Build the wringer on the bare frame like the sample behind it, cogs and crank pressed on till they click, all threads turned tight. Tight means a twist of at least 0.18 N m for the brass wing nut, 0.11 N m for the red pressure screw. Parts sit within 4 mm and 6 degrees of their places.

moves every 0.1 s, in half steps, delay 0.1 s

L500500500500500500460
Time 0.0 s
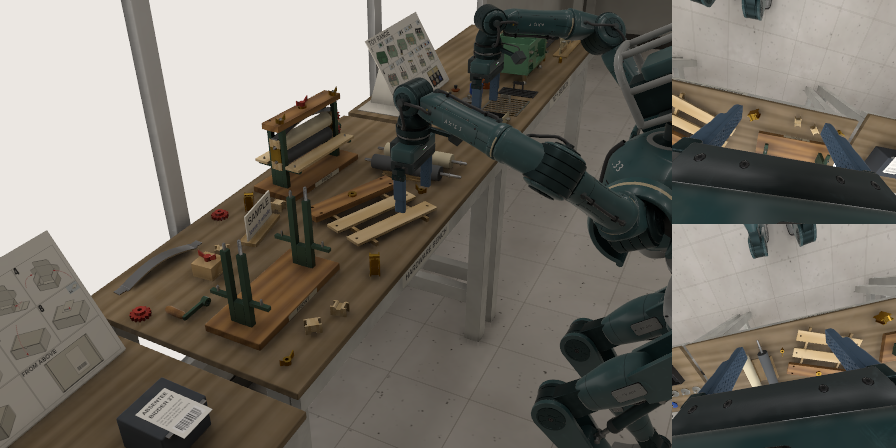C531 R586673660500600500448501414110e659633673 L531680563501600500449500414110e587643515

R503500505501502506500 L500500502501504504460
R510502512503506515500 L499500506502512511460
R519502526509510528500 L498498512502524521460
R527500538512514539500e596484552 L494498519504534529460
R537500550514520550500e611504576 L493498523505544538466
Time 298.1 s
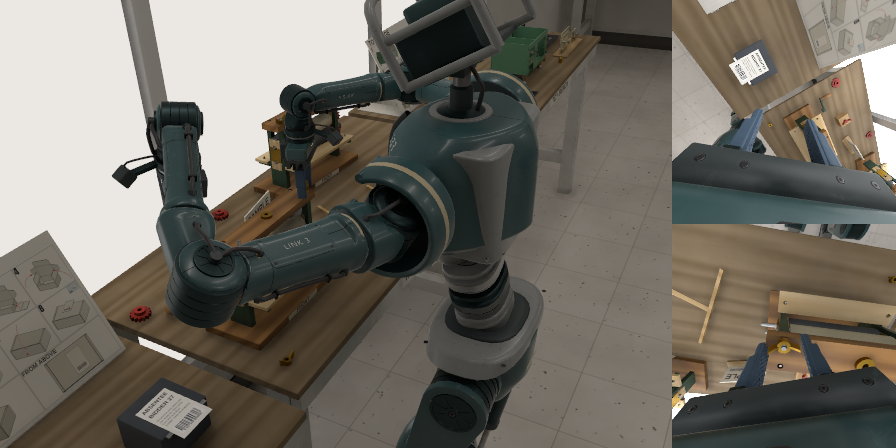C531 R473693602499600500503500400046e539644638 L426655494481597513468482593058e454624418

R500500500500438500500e498492500
R500500500500478500460
R500500500500496500460
R500500500500500500460
R500500500500502500465
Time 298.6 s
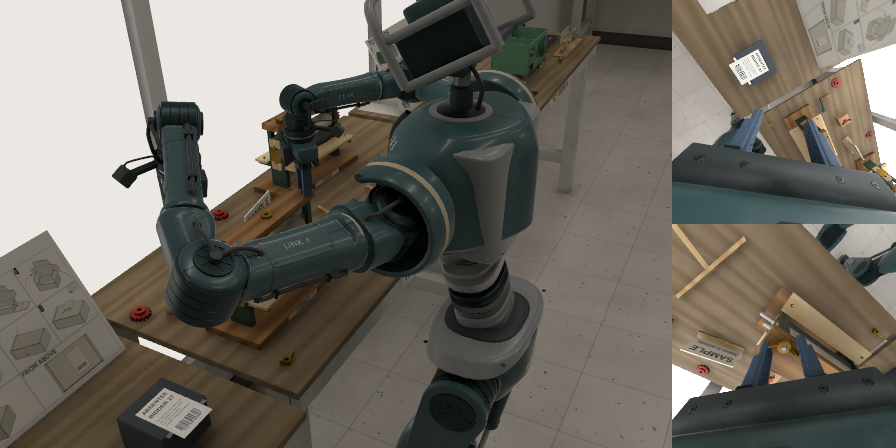C531 R473693602499600500531500405026e539643638 L426655494481597513468482593058e454624418

hold
hold
R500500500500508500500
R500500500500548500500
R500500500500584500500
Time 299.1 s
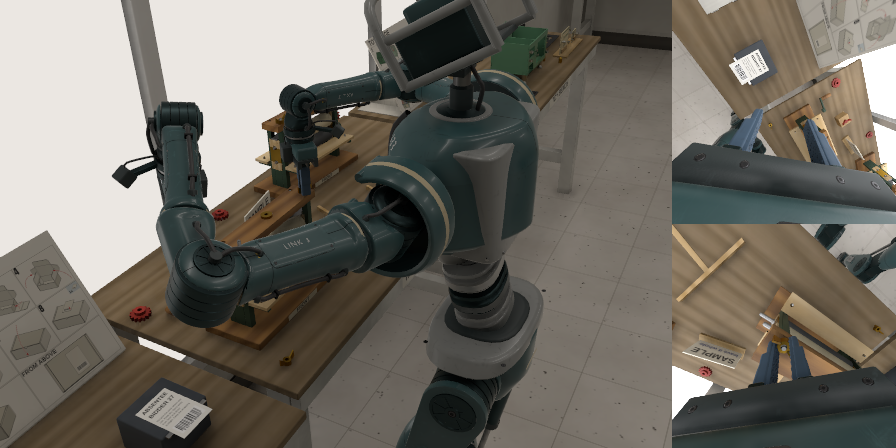C531 R473693602499600500515500401016e539644638 L426655494481597513468482593058e454624418

R500500500500564500500
hold
hold
hold
R500500500500550500500
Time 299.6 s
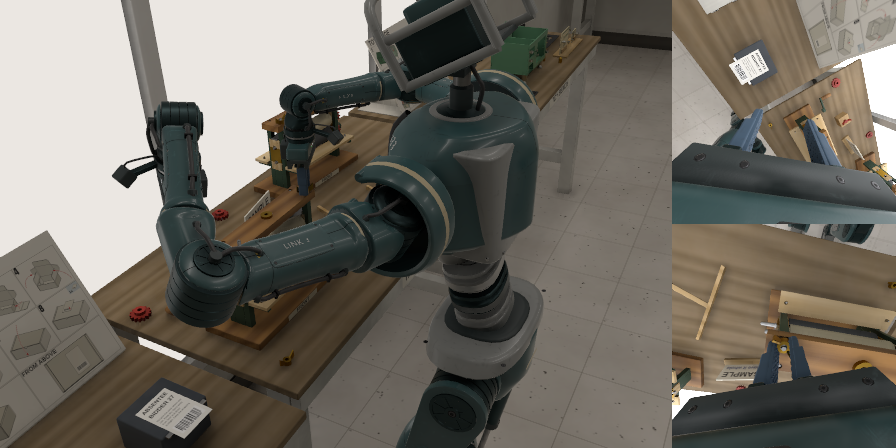C531 R473693602499600500487500401016e539644638 L426655494481597513468482593058e454624418

R500500500500598500500
R500500500500614500500
R500500500500614500500
R500500500500616500500
R500500498500616500500
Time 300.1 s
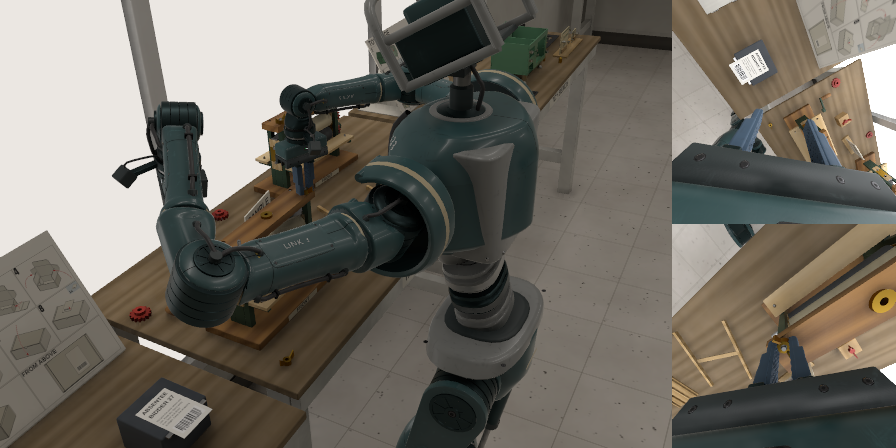C531 R473693602499600501409499459016e539646637 L426655494481597513468482593058e454624418

R500500498500618500500
R500500498500618500500
R500500498500616500500
R498500498500618500500
R498500498500618500500
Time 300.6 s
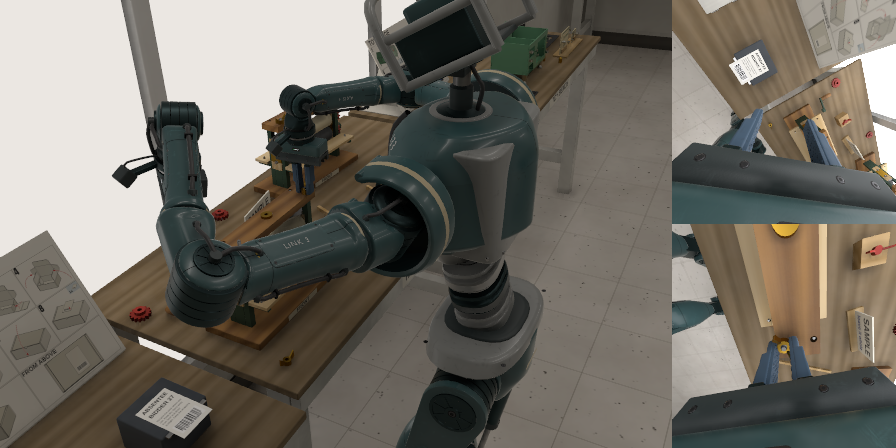C531 R473693602500600501423499564016e539647637 L426655494481597513468482593058e454624418

R498500498500616502500e500500500
R498500498500618502500
R498500498500618500500
R498500500500618500500
R498500500500616500500
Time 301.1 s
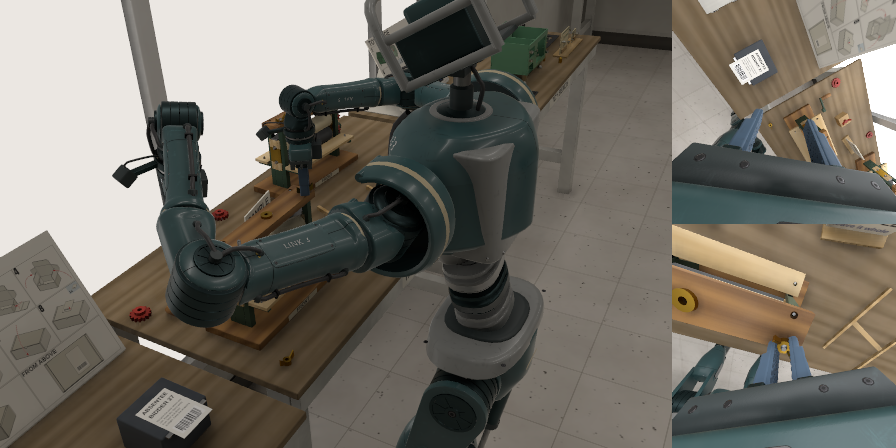C531 R474694602500600501511499599016e539648637 L426655494481597513468482593058e454624418

R498500500500618500500
R498500500500616500500
R498500500500616500500
R498500500500618500500
R498500500500616500500
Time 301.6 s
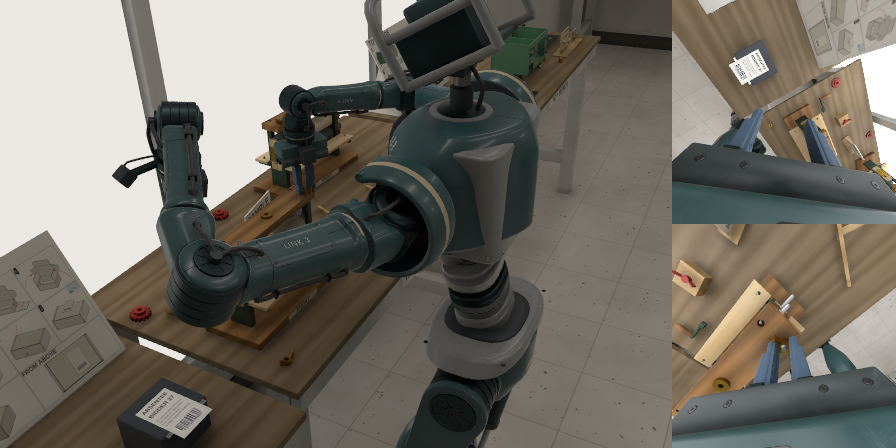C531 R473694602500600500597500524016e539651636 L426655494481597513468482593058e454624418

R498500500500610500500
R498500500500570500500
R500500500500524500530
hold
hold
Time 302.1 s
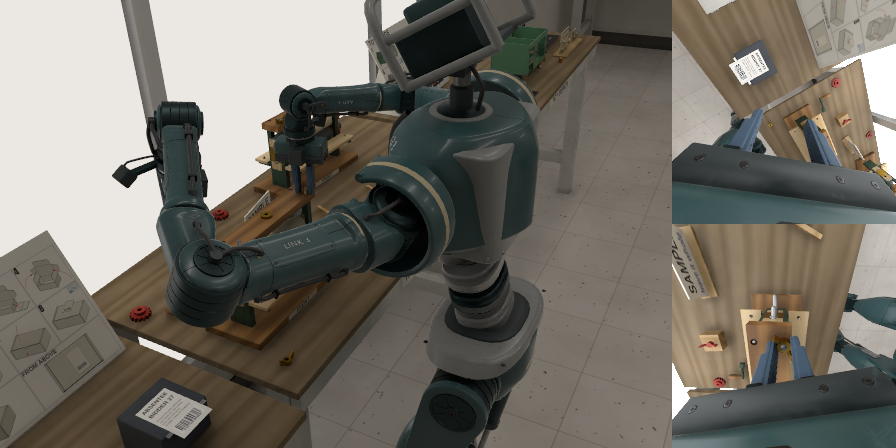C531 R473694601499600500596501472028e539652636 L426655494481597513468482593058e454624418

hold
hold
hold
R500500500500492500500
R500500500500452500500
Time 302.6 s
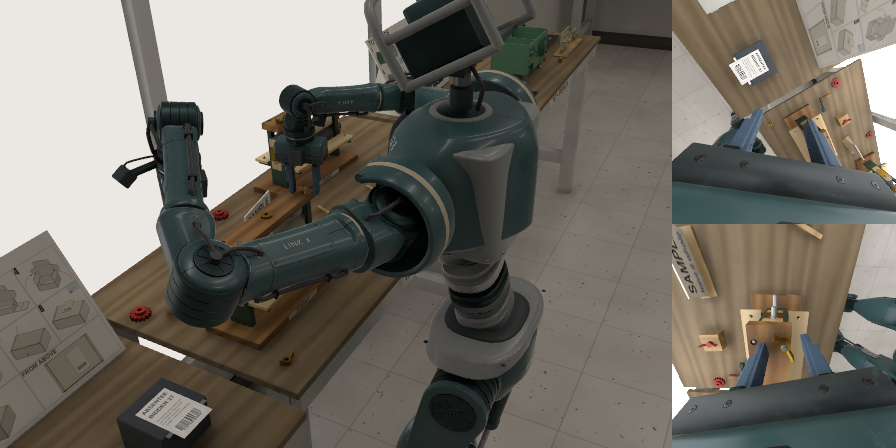C531 R473694602499600500597501474046e539652636 L426655494481597513468482593058e454624418

R500500500500408500500
R500500500500388500500
R500500500500384500500
R500500500500384500500
R500500500500382500500
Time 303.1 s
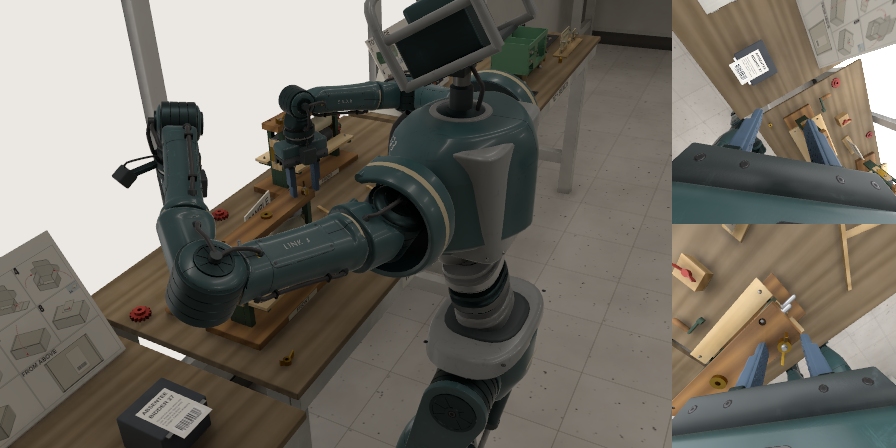C531 R473694601500600500574500567046e539650636 L426655494481597513468482593058e454624418

R500500500500384502500
R500500500500384502500
R500500500500384500500e500488502
R500500500500384500500
R500500500500382500500
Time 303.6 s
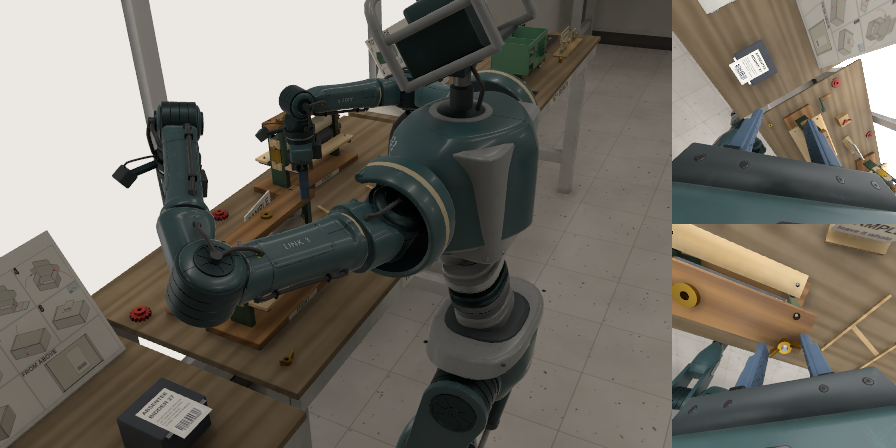C531 R473694602500600500473499596046e539648637 L426655494481597513468482593058e454624418

R500500500500390500500
R500500500500432500500
R500500500500476500460
R500500500500496500460
R500500500500502500460
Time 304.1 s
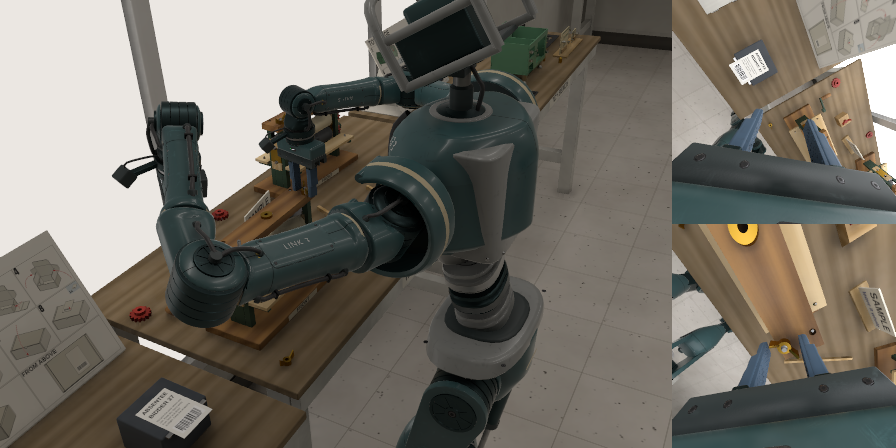C531 R473694601500600501428499569032e539647637 L426655494481597513468482593058e454624418

hold
hold
hold
R500500500500504500500
R500500500500524500500
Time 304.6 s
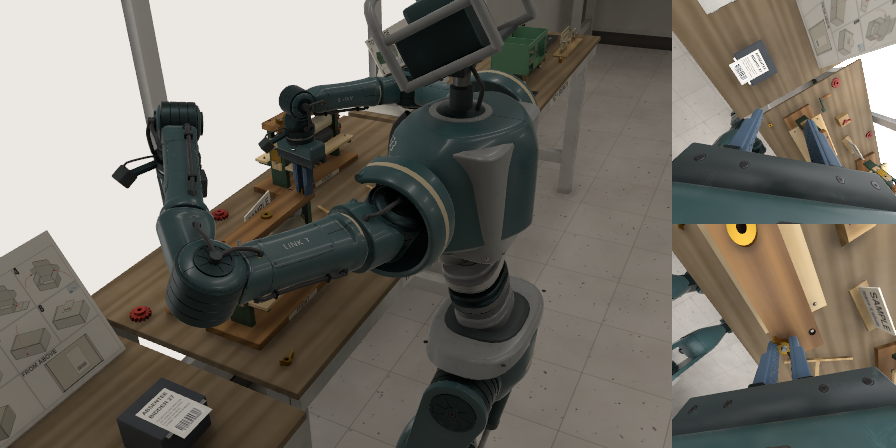C531 R473694602499600501430499571016e539647637 L426655494481597513468482593058e454624418

R500500500500548500500
R500500500500558500500
R500500500500554500500
R500500500500534500500
hold
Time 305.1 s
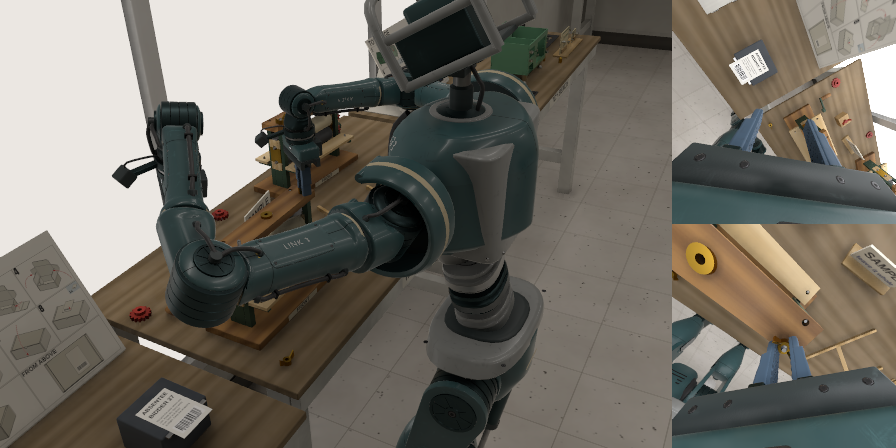C531 R473694602500600501466499594016e539648637 L426655494481597513468482593058e454624418

R500500500500502500500
hold
R500500500500508500507
R500500500500544500500
R500500500500584500500
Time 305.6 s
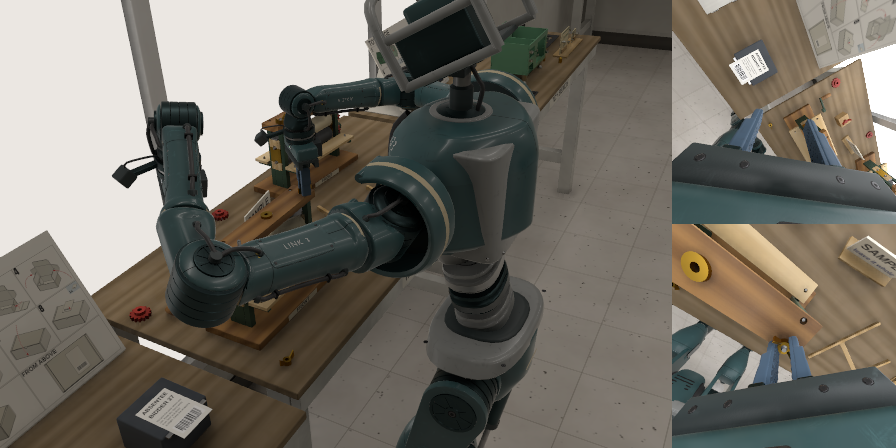C531 R473694602500600500480499598016e539648637 L426655494481597513468482593058e454624418

R500500500500602500500
R500500498500598500500
R500500498500564500500
hold
R500500498500504500507
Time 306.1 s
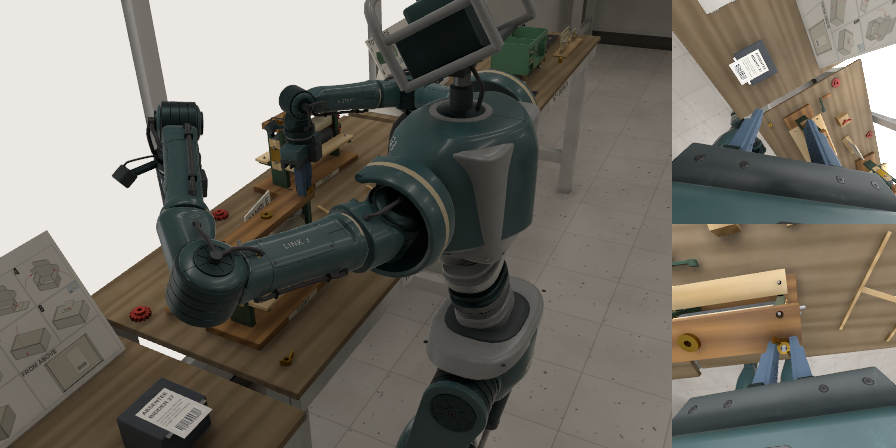C531 R473694602500600500545500589016e539650637 L426655494481597513468482593058e454624418

hold
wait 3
R500500498500522500500
R500500498500540500500
R500500498498530500500
hold
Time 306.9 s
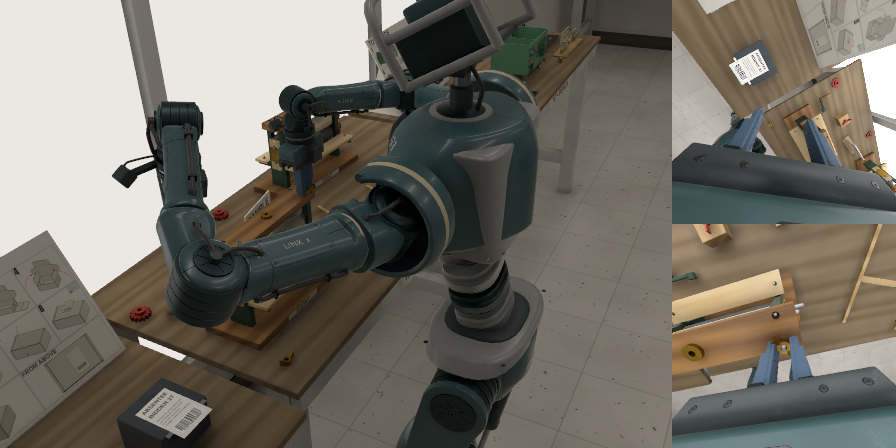C531 R473694602500600501559500581017e539650636 L426655494481597513468482593058e454624418

hold
R500500500500512500500
R500500500500520500500
R500500498500516500500
hold
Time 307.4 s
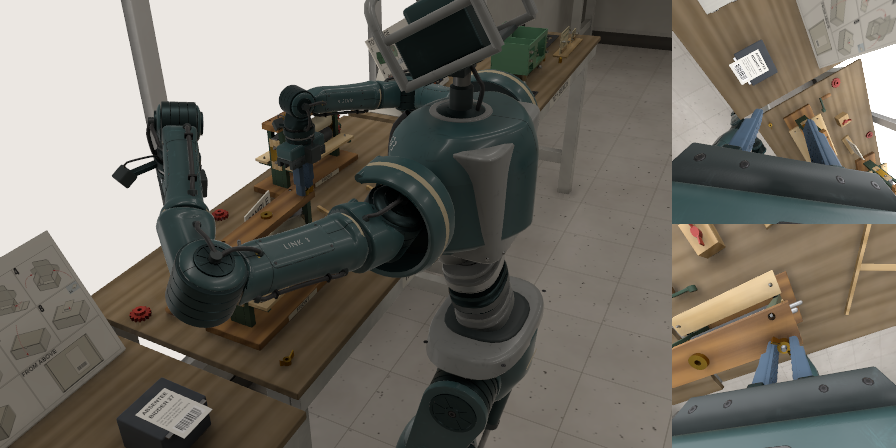C531 R473694602500600500567500575017e539650636 L426655494481597513468482593058e454624418

hold
R500500498500512500500
R500500498500520500500
R500500498500516500507
hold
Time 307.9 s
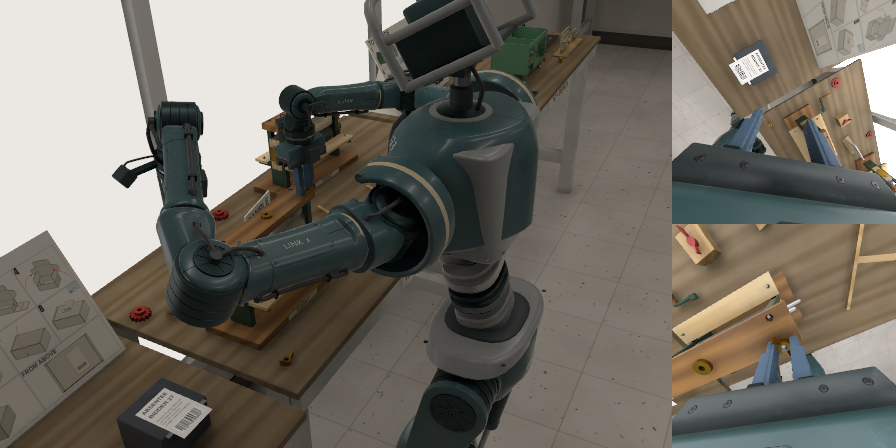C531 R473694602500600500572500569017e539650636 L426655494481597513468482593058e454624418

hold
hold
hold
R500500498498514500500
R500500498498522500500e502492502
R500500498500518500500
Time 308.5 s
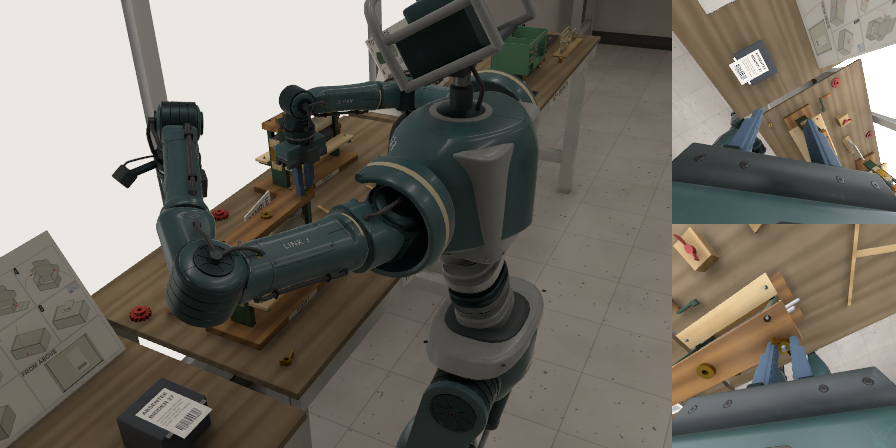C531 R473694602500600500577500564017e539650637 L426655494481597513468482593058e454624418

hold
hold
R500500498500504500510
hold
hold
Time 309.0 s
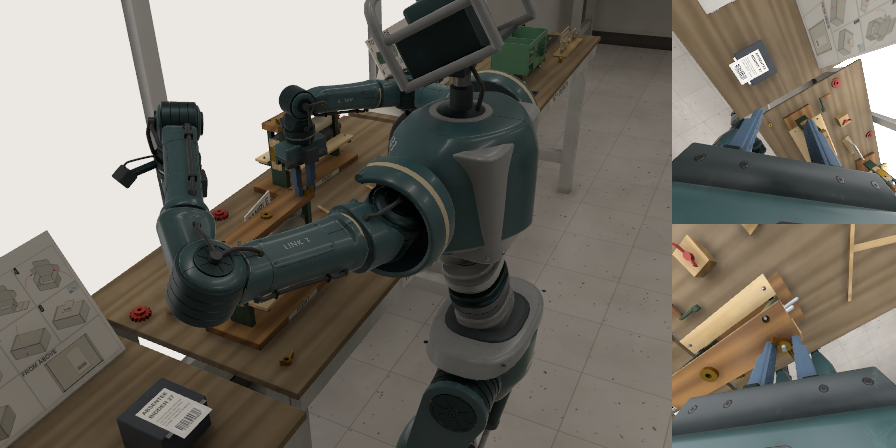C531 R473694601500600500579500561028e539649637 L426655494481597513468482593058e454624418

hold
R500496502
R500480502
R500464500
R498462500
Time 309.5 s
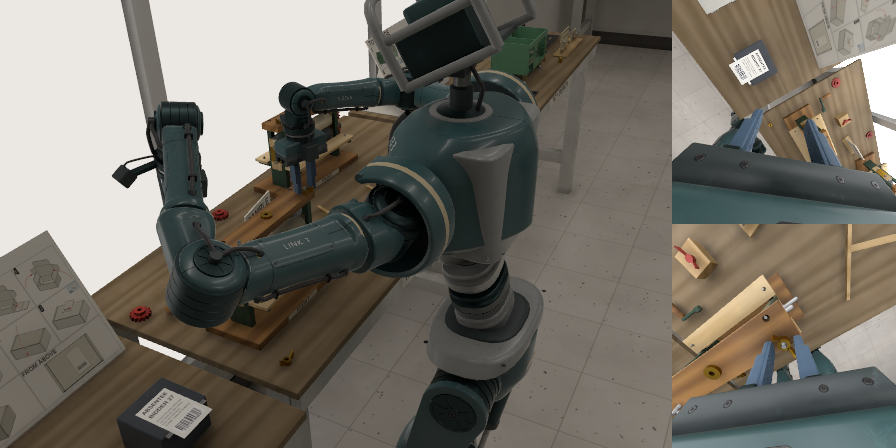C531 R473690602499600500580500560028e538648637 L426655494481597513468482593058e454624418

R502468502e503476505
R518476514500500502500e522470513
R537484530501500504500e549480522
R557486548505500507500e574488527
R571484561506500509500
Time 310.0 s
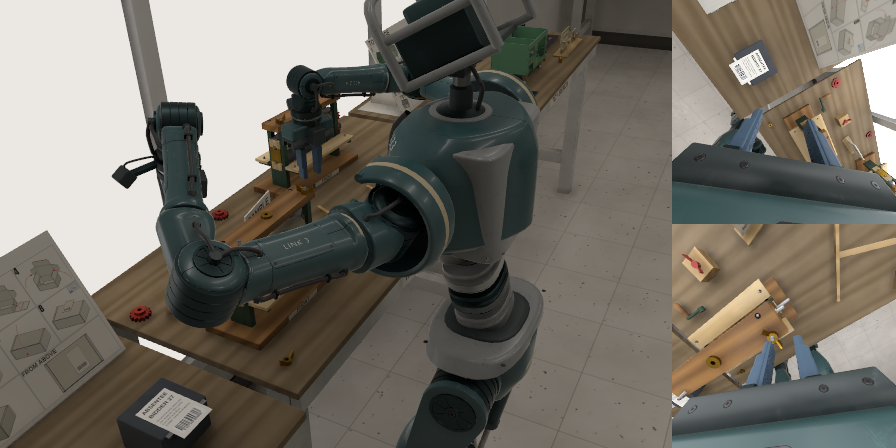C531 R481683608496600502580502561028e548642641 L426655494481597513468482593058e454624418

R580480569506502509500
R584478570506500509500
R582480570506500509500
R575482562505500507500
R557486548503500505500
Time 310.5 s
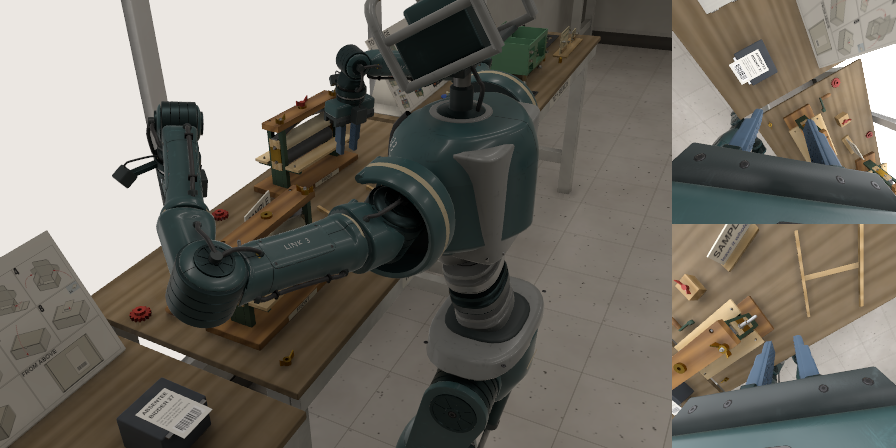C531 R503678627487599508579505561028e579640644 L426655494481597513468481593058e454624418

R537492530504500503500
R521496519502500502500
R510498510
hold
hold
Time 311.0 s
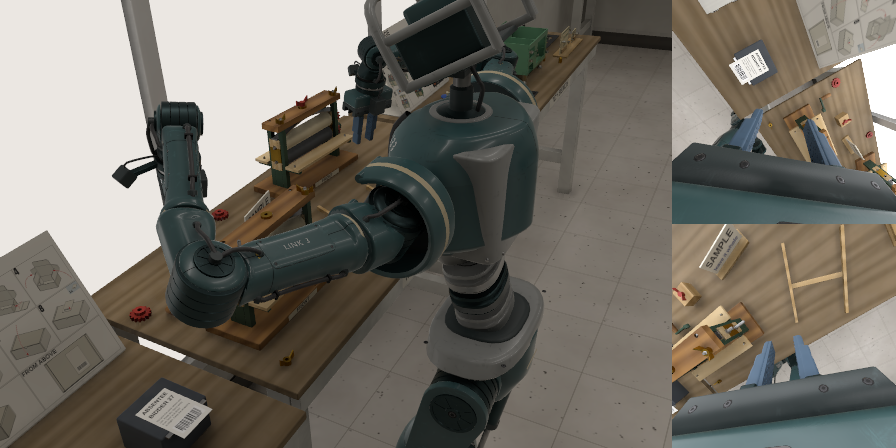C531 R508676631485598509579506561028e588639643 L426655494481597513468482593058e454624418

R500500500
hold
L502504502500502500500
L508524510498508500500
L515550517494516499500
L523578527490528498500
L527600536489536496500e479510522
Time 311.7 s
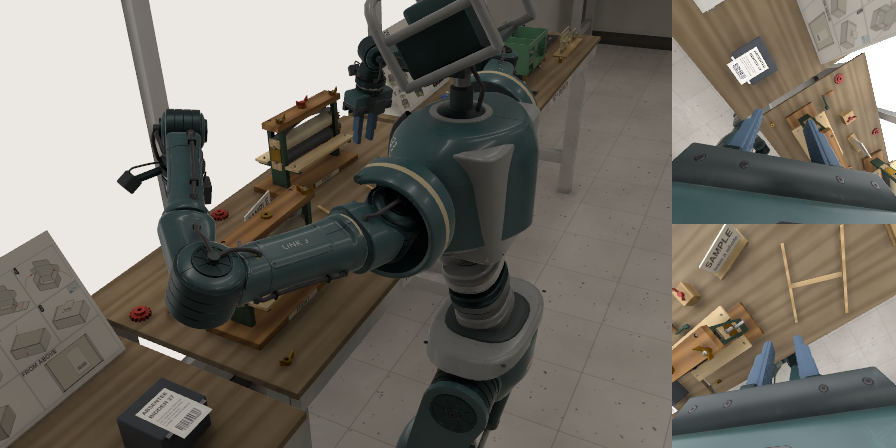C531 R508676631485598509579506561028e588639643 L428663497482598511476485596058e452626420

L530610541489538496500e475506532
L534612544489540496500e469510541
L536608542491538496500
L541608541491538496500
L548610536491540494500
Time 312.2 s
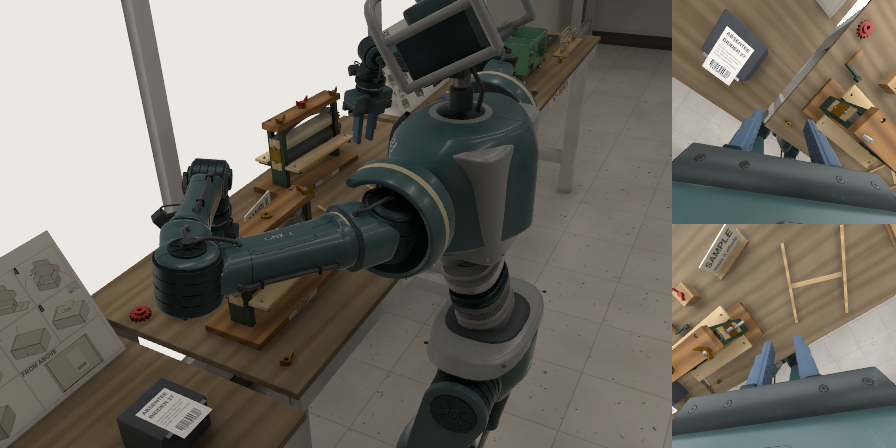C531 R508676631485598509579506561028e588639643 L437693508490599506512495599058e443630432

L555608532493540494500
R500500500 L558606526495538495500
L558604524495536493500e479542563
L558606524495536493500e482544570
L552598523495536495500
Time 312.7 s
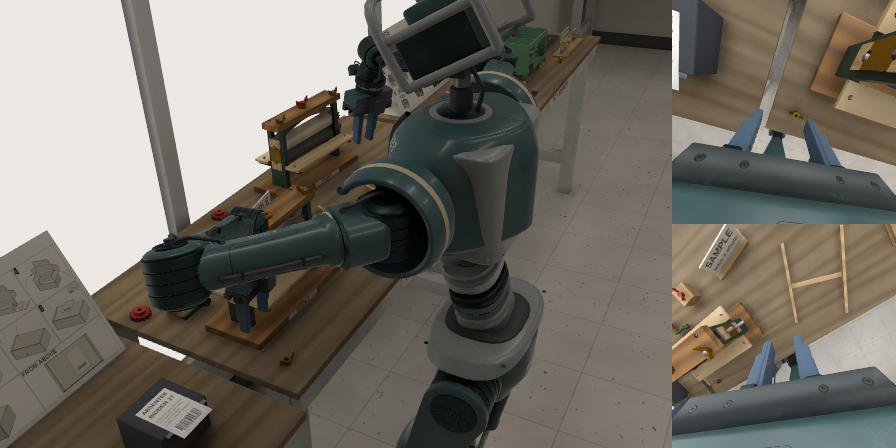C531 R508676631485598509579506561028e588639643 L453723516497600501547500588058e436642450

L543580517495530495500
L532558513497520495500
L517532508500512498500
L507516504
L504504501500502500500
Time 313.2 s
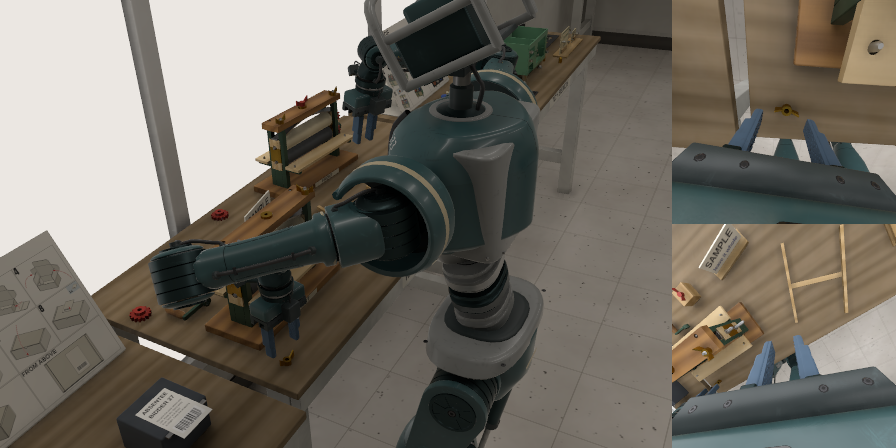C531 R508676631485598509579506561028e588638643 L462739520501600499565500576058e436650459

hold
hold
hold
hold
L500520502500498500500
L501538504
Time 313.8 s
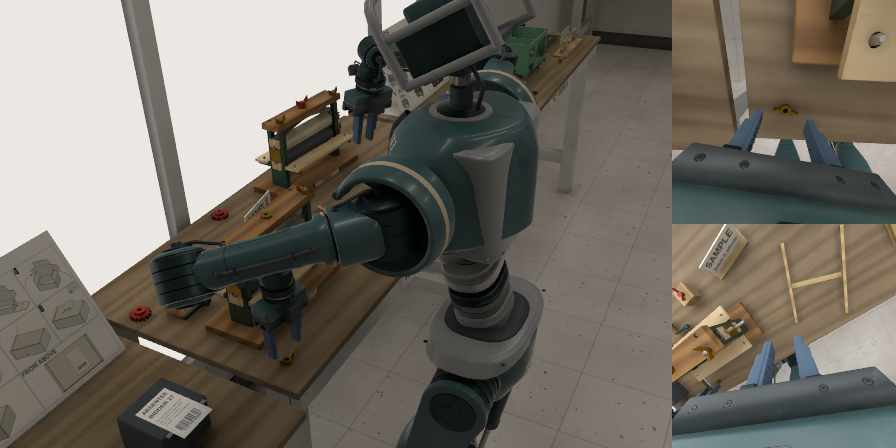C531 R508676631485598509579506561028e588638643 L462741520501600499564500576058e436651460

L502542502500498498500
L502534502
L500524500
L500516500500500502460
L500508500500500500460
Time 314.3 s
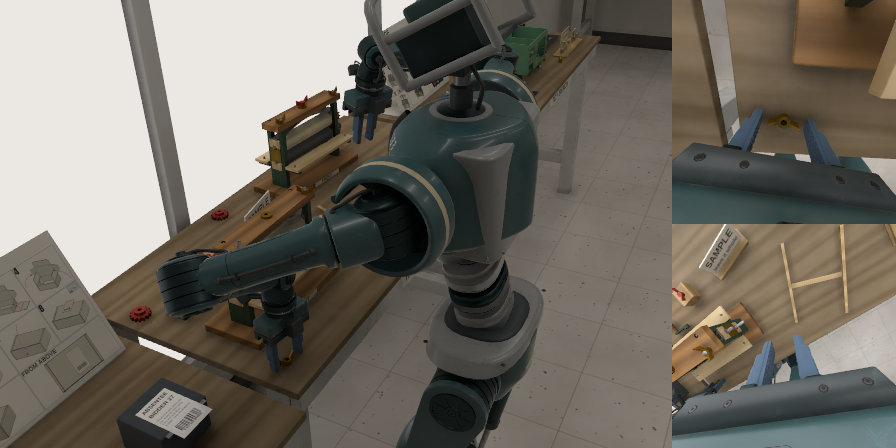C531 R508676631485598509579506561028e588638643 L463750521501600499564500577054e437656462

L500502500500500500460
L500500500500500500460
L500500500500500500490
L500500500500500500490
L500496500500500500490
L500482500
